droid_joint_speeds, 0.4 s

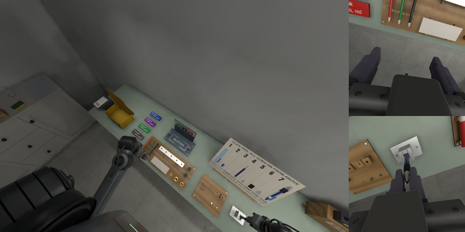R joints 14 71 -51 108 -61 -28 128, 293 -397 155, 0 0 -100, -28 -96 0, 13. L joints -32 -3 10 132 15 -100 -25, 234 314 211, 0 0 -100, 0 -100 0, 94. Torso joints 692. Base. Camera 216 37 969, 42 28 -86, 55 -84 0

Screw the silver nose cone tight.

[-0.11, -0.02, 0.14, 0.00, -0.03, -0.02, 1.25, 0.70, 0.00, 0.00, 0.00, 0.00, 0.00, 0.00, 0.00, 0.00, 0.000, 0.000, 0.000, 0.000]
